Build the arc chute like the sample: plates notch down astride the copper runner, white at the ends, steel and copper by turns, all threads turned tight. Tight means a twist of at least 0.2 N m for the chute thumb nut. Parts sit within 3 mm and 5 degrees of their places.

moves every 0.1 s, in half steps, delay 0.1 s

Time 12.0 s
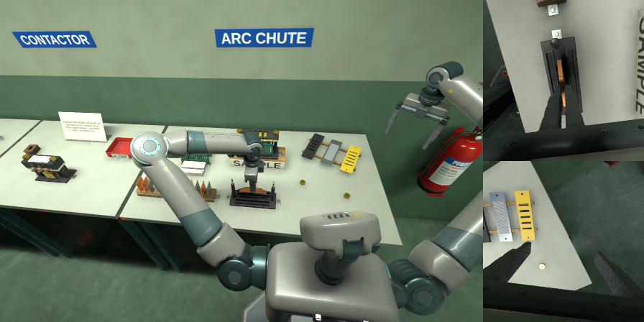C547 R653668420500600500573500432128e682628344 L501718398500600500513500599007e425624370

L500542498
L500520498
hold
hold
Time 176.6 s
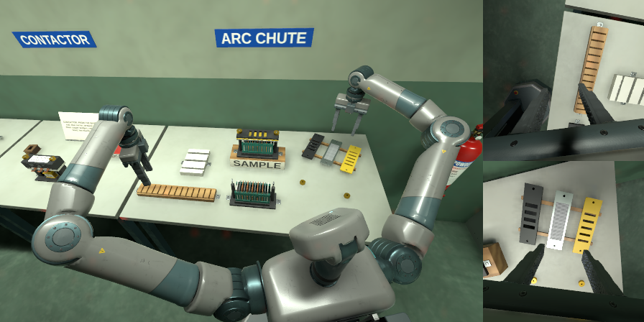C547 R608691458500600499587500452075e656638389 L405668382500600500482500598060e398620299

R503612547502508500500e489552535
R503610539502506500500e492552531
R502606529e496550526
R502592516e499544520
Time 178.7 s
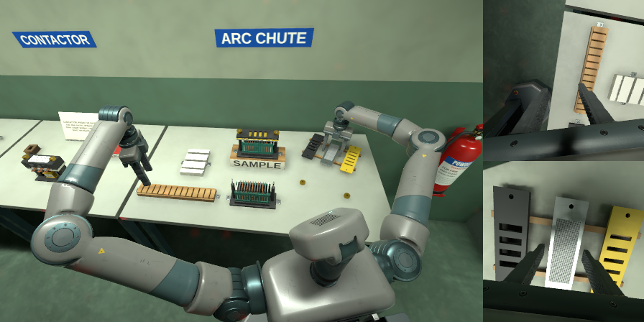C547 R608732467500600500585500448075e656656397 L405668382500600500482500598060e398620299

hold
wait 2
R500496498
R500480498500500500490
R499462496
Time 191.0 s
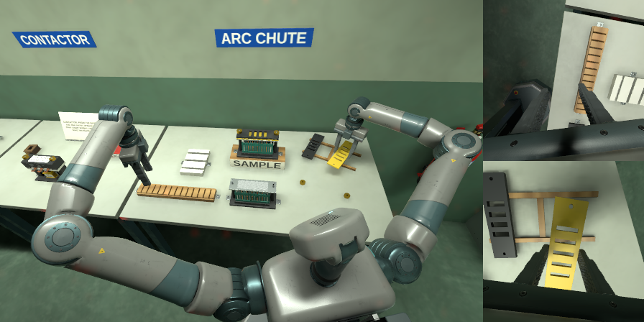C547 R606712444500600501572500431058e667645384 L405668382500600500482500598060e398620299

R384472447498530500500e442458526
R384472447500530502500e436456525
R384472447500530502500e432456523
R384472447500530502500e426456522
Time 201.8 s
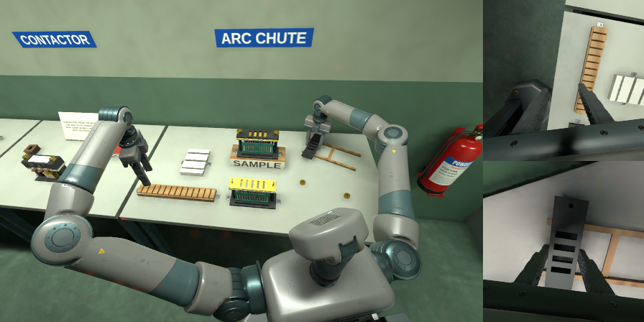C547 R586729480500600500585500447058e633659409 L405668382500600500482500598060e398620299

R499408496
R493382489
R482372481
R468376467500502500500
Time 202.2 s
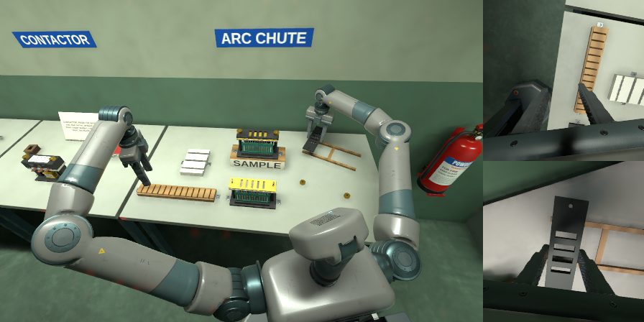C547 R585711479500600500585500447058e631651407 L405668382500600500482500598060e398620299

R454392453500506500500e476440484
R444414441500516500500e480444483
R438436437500530500500
R433454430500540500500
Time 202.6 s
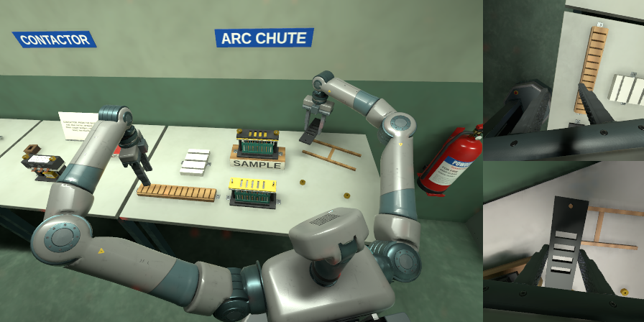C547 R575695470500600501580500440058e628640403 L405668382500600500482500598060e398620299

R422466422500542500500
R411470413500540502500
R404472408500538502500e470460486
R404472406498538502500e462458484
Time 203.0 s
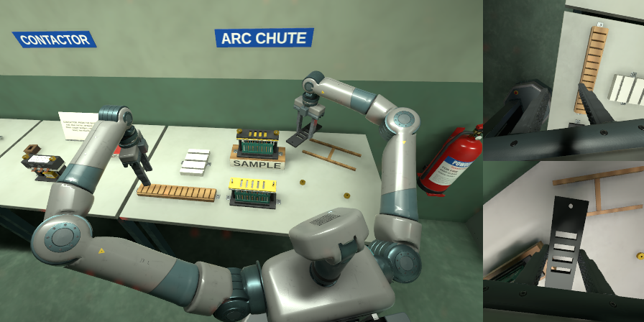C547 R560690456500600501562500422058e625633400 L405668382500600500482500598060e398620299

R405474404498538502500e456456484
R405474404498538502500
R404474406500536502500
R404474406500536502500
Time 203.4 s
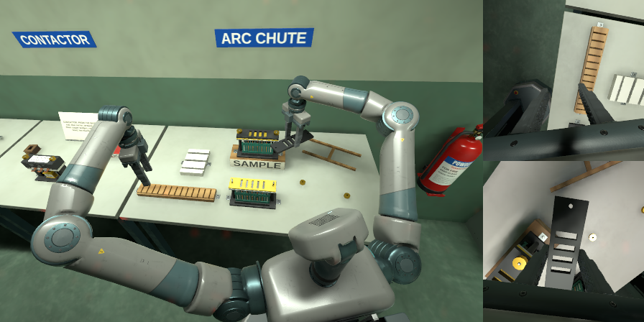C547 R543685439500600500542500409058e617625397 L405668382500600500482500598060e398620299

R406474406500538500500
R406474406500538500500e429454474
R404474406500538502500e426452469
R406474406500538502500e424454467
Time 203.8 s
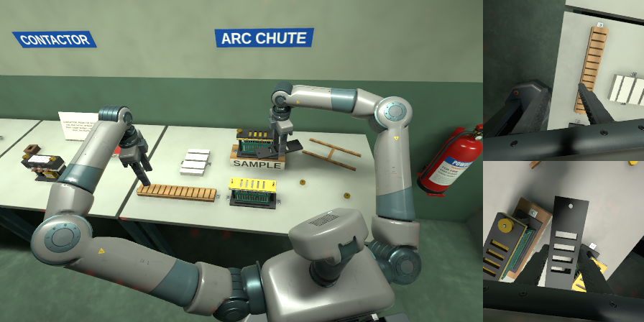C547 R526681422501600500520500402058e606616392 L405668382500600500482500598060e398620299

R408474406500538502500e420460464
R417482415500540500500e424466465
R429492429500542502500e434472468
R442514441500534502500e445484478
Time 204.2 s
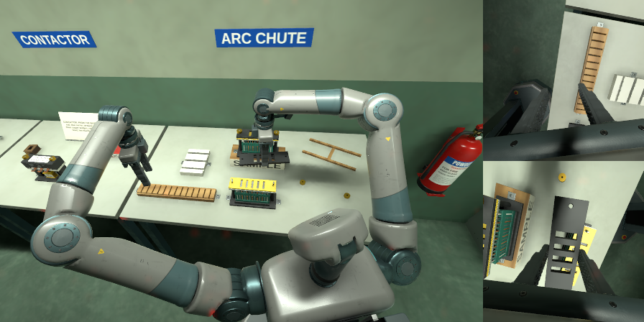C547 R510678407501600501496501400058e593609385 L405668382500600500482500598060e398620299

R445544444500520502500e449498491
R456568451e453512503
R471578465e464520513
R486570482e479522517
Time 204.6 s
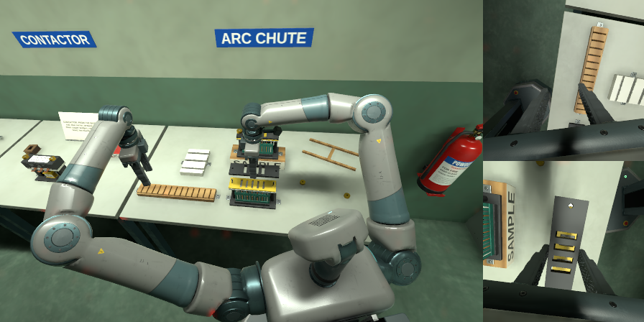C547 R502688399500600501487501401058e585609384 L405668382500600500482500598060e398620299

R497550493e488518516
R502530498e492512511
hold
hold
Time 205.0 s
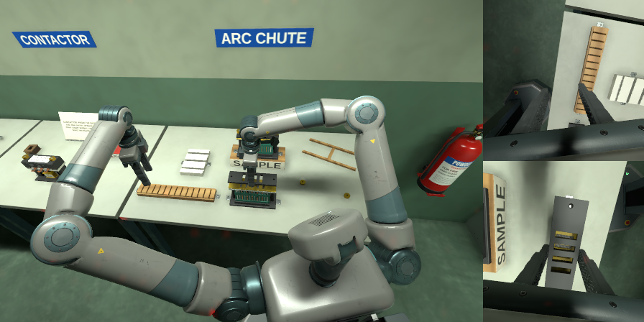C547 R501696398500600500487500401058e584611386 L405668382500600500482500598060e398620299

R503498496
hold
hold
R502500500
R502502500
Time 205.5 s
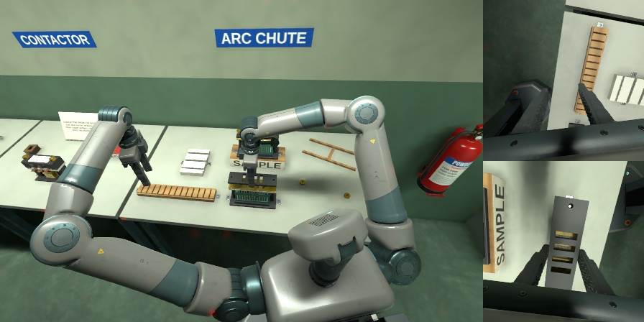C547 R501696398500600500487500401058e584611386 L405668382500600500482500598060e398620299

R502508500
R502510498
R503508496
hold
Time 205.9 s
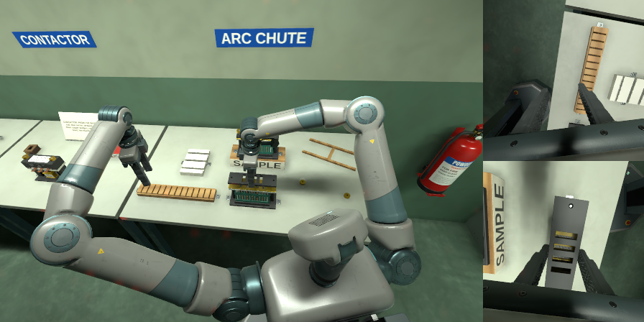C547 R501698398500600500487500401058e584612387 L405668382500600500482500598060e398620299

hold
R504498499
hold
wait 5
R504506499
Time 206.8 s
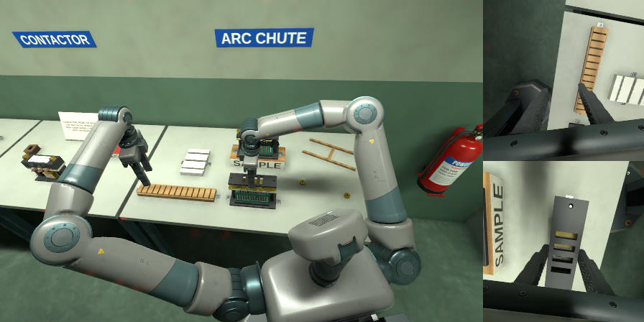C547 R501698398500600500487500401058e584612387 L405668382500600500482500598060e398620299

R502516498
R502524498
R502526498
R502520498
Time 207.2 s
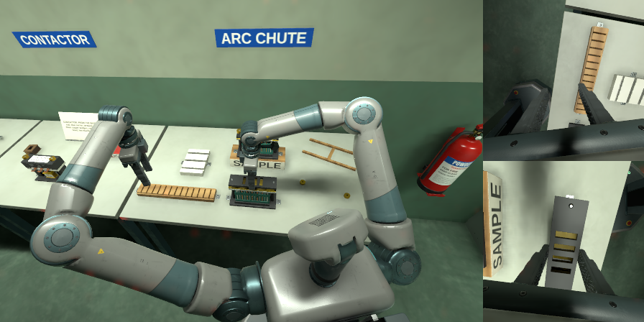C547 R501702398500600500487500401058e583614388 L405668382500600500482500598060e398620299

R502512498
R502504498
hold
hold
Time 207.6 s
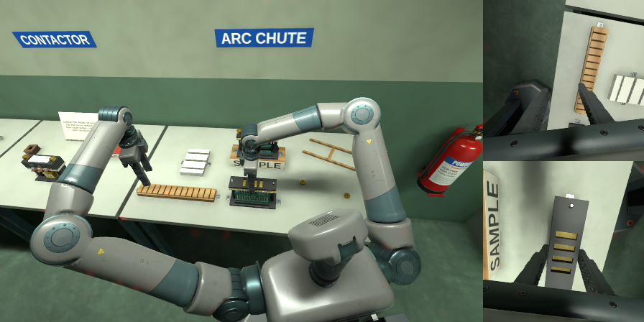C547 R501704398500600500487500401058e583614388 L405668382500600500482500598060e398620299

R502500498500500500510
hold
hold
hold
R502490498
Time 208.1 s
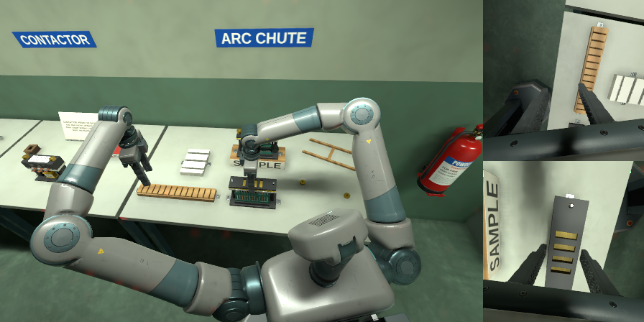C547 R501704398500600500487500401068e583614389 L405668382500600500482500598060e398620299

R504474499
R510448499
R522422503
R535420509500490500476e536480487
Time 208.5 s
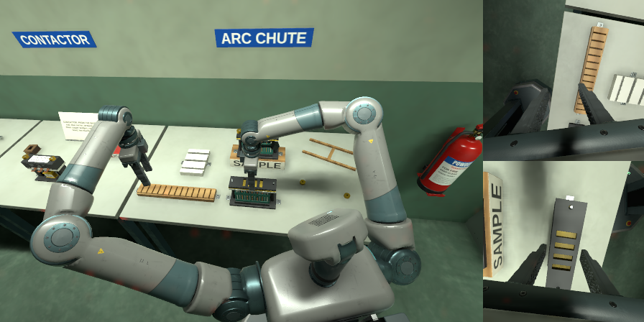C547 R502697398500600500487500401068e585612387 L405668382500600500482500598060e398620299

R550444515500470500500e548496503
R564480519500450500500e560514521
R577506525498436500500e574532535
R591522531498430500500
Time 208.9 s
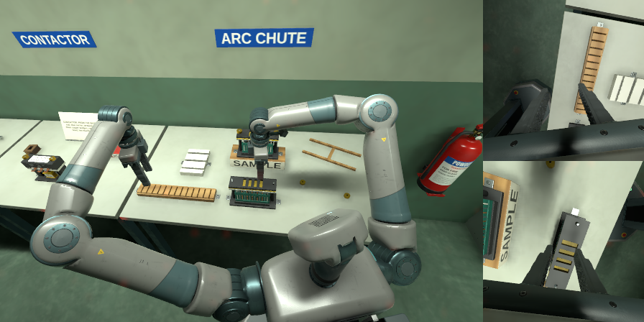C547 R512691402500600500512500401044e596613389 L405668382500600500482500598060e398620299

R598530532500426500500
R602532533500426500500
R604534533500426498500e595554530
R604534533500426498500e594556523
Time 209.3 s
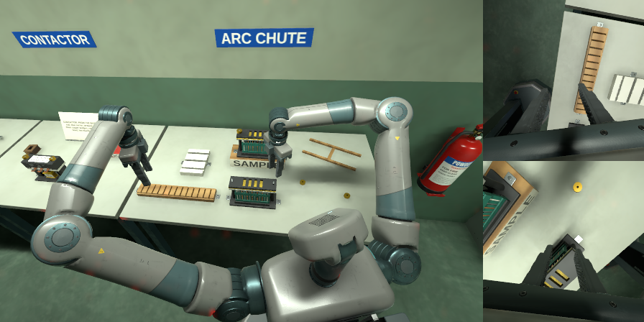C547 R530696408500600500555500416044e614622396 L405668382500600500482500598060e398620299

R604534533500426498500e594556518
R600534533500428500500e591560515
R591534529500428500500e581558512
R579534525500430500500e570556508
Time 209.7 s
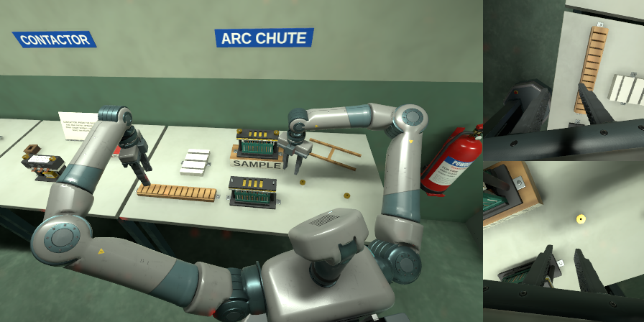C547 R547703415499600500586500449044e631632398 L405668382500600500482500598060e398620299

R566538520500432498500e555552508
R558552516500448498500e547554509
R554572516500470498500e543554508
R545584512500488500500e535554509
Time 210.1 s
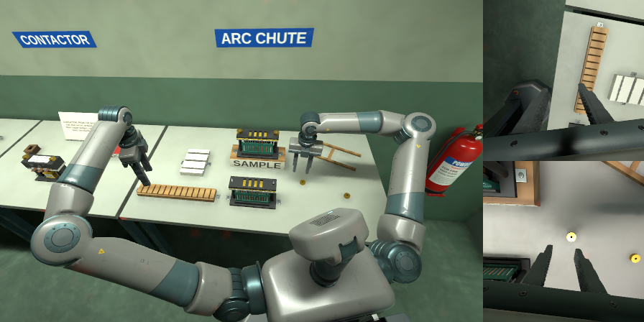C547 R558712418500600500598500480044e641641399 L405668382500600500482500598060e398620299

R531582508e523546509
R516566504
R506546501
R502528498
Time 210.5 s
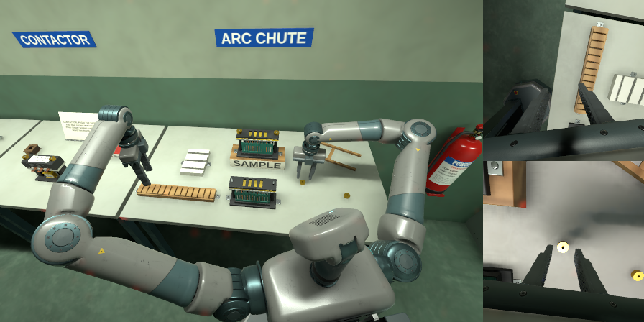C547 R562725420500600500598500481044e644648401 L405668382500600500482500598060e398620299

hold
hold
hold
R500508498
R500518498
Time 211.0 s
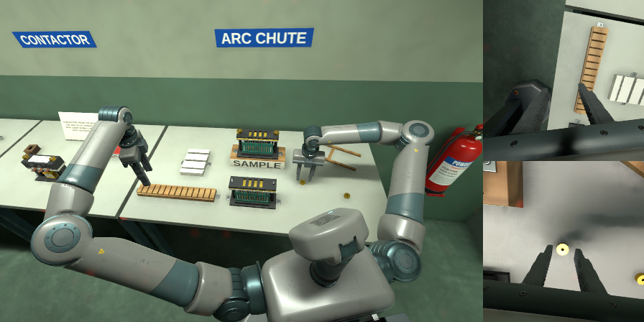C547 R562727420500600500598500481044e644649401 L405668382500600500482500598060e398620299

R500528498
R500530498
R500526498
R500520498500500500476
